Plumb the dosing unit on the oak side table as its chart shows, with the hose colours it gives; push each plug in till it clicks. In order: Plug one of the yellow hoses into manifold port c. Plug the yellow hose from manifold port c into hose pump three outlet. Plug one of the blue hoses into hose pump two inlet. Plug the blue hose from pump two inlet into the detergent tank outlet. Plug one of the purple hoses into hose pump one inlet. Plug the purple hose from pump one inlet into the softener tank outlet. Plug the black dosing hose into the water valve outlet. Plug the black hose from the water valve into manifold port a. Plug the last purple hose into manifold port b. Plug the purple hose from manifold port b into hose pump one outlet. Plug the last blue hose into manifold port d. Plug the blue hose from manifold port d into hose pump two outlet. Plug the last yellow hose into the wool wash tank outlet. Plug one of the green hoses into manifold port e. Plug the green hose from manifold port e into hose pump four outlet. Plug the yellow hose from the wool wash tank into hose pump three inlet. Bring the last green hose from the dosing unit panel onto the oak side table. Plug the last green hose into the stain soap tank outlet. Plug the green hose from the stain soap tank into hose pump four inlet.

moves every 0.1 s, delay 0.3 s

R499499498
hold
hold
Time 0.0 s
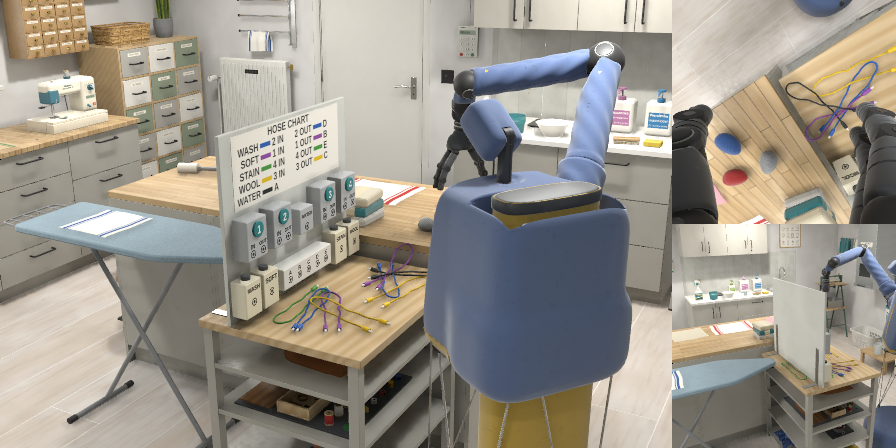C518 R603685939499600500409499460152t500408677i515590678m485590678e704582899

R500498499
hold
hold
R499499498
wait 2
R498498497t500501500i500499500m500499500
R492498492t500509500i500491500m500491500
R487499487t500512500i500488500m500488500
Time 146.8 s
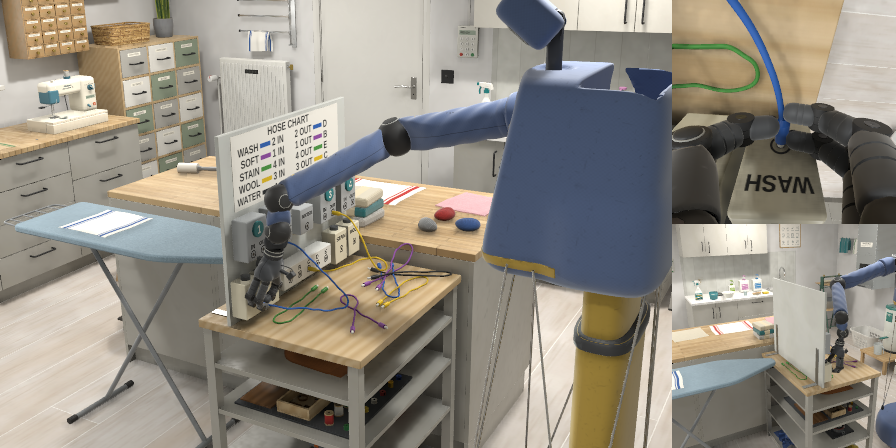C518 R436756846476596514450500413004t500484659i515508662m485513661e544635885

R497498500
R495498502t500515491i500486491m500487493
R494498503t500521487i500481488m500483490
R493498503t500521486i500481487m500482489
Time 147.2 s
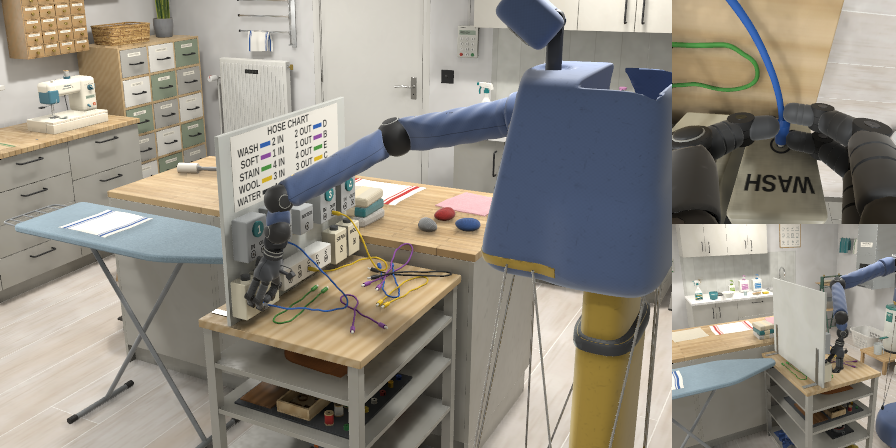C518 R436756846476596514450500413004t500484659i515508662m485513661e544635885

R491499504
R490499505
Rt500522486i500482488
hold
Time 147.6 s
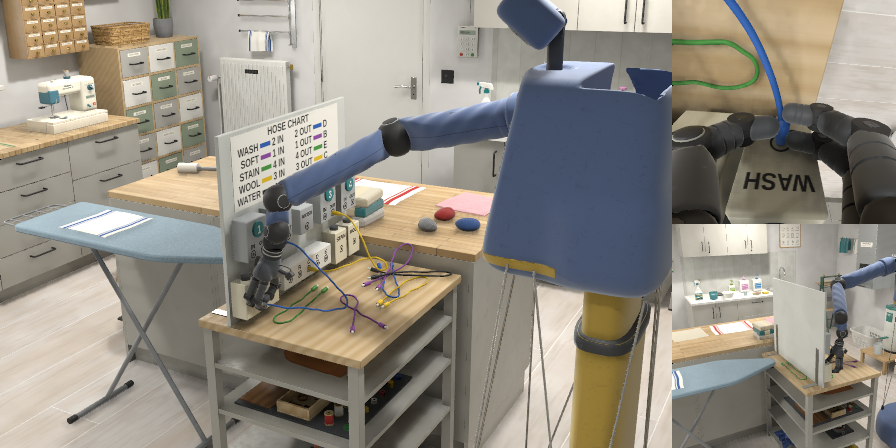C518 R435756847476596514450500413003t500484659i515507661m485513660e543635884

hold
R497498501t500521486
R500498499t500515490i500490492m500489493e499496500
R501499499t500502496i500505497m500501497e500498500
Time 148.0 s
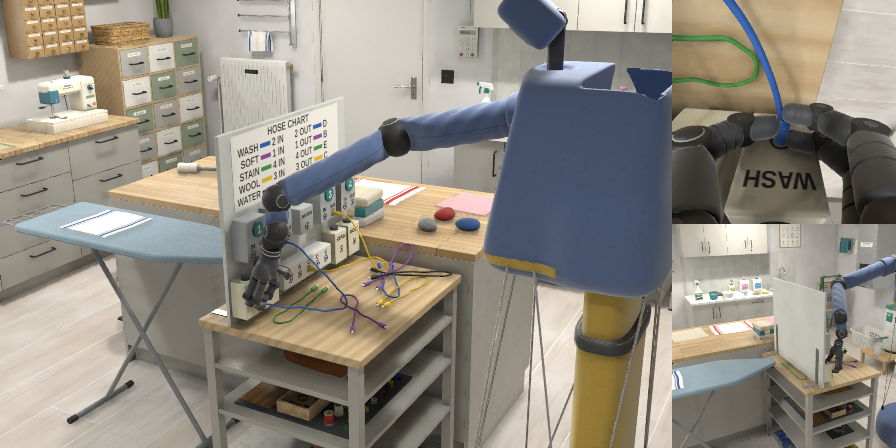C518 R434756847476596513450500413003t500484659i515507661m485513660e543635884

R501499498t500492500i500514499m500510500e500500499
R504498497t500490501i500516499m500511500
R507497494t500490502i500514500m500510501
R510498494t500495501i500506500m500504500
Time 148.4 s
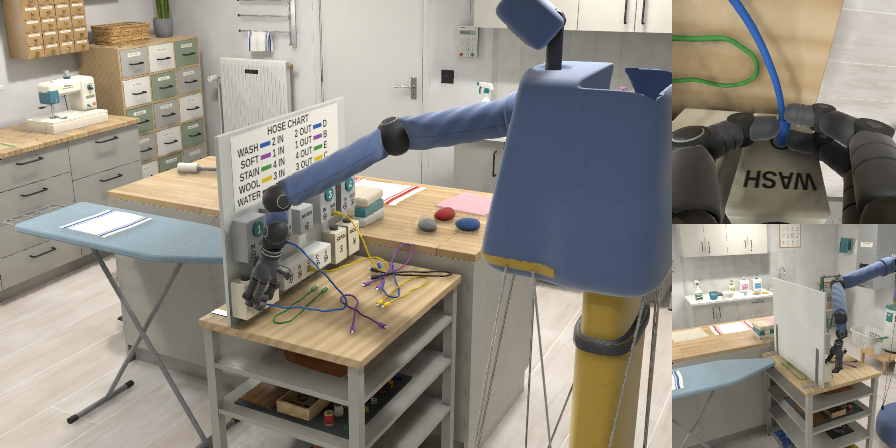C518 R434757847476596514450500413006t500484657i515511660m485514659e543634884

R511497493t500499500m500501500
R511495493t500501500i500499500
R510494493
R506495495
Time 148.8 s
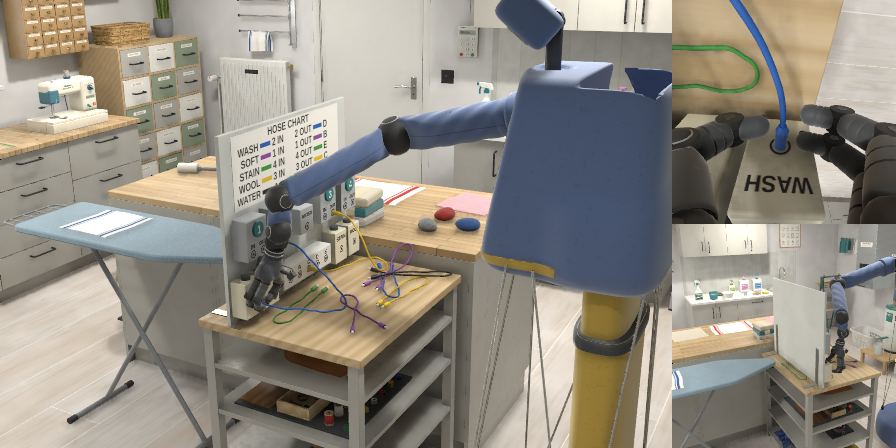C518 R437756846476596514450500413028t500474659i515525660m485524660e544634886

hold
hold
hold
R508489495
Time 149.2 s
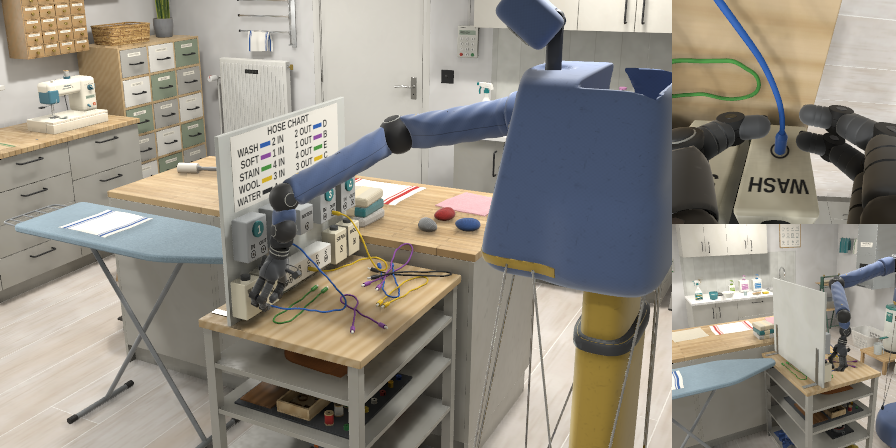C518 R440754844476596514450500413026t500475659i515524660m485524660e546633888

R516477492500498500500
R524466494500491500500
R530460497500483499500e517474528
R533456500500478498500e522467533
